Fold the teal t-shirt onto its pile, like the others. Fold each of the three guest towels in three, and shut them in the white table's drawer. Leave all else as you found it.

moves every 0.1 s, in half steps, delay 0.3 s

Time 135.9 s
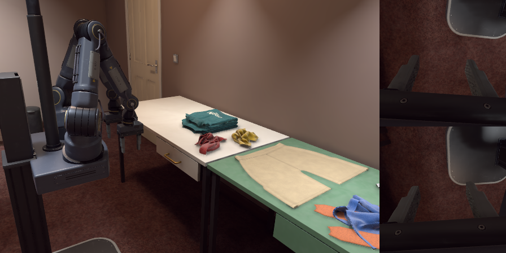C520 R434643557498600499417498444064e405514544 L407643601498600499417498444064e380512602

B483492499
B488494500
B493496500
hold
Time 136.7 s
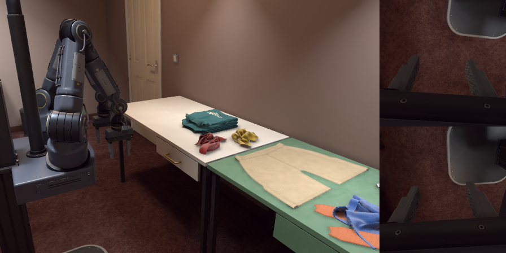C520 R428643546498600499417498444064e398514532 L400643589498600499417498444064e373512591

R520488496498496498503 L508500508504500496500
R542476495496492496505 L516502520506500492497
R552472495496490494500 L522504526506500490500
R556470495496490494504 L524504528508500488500
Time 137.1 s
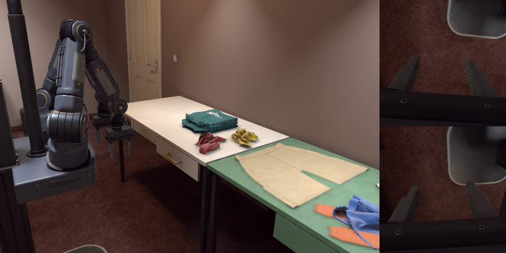C520 R429642546499600498418498443064e397514532 L401643590499600500417499444064e373512590

R560468493496490494500 L525506530508500488500
R562468491494488492503 L527508530510500488496
R566466491494488492500 L529512533510500486500
R568466491494488492504 L531512535510500486500
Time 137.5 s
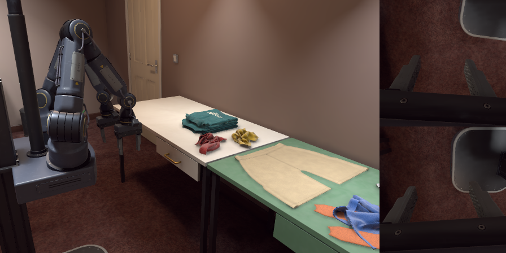C520 R442636545503600495422499437073e398513530 L407645596507600505417509445061e375513590

R572466491494488492500 L533514535510500486500
R574464489494488492504 L535518537510500486496
R576464487494486492500 L535520539510500484500
R578462487492486490504 L537520541510500484500
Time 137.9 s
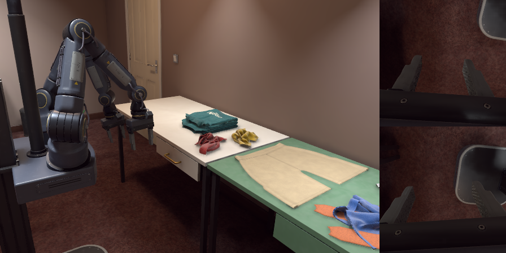C520 R455630543508599491428500431080e400513530 L413647603516598511419520445057e380515588

R580464487492486490500 L537522541512500484500
R582464487494486490503 L539524543512498484496
R582464483494486492500 L541524543512498482500
R582466483494486492503 L541524543512500482500
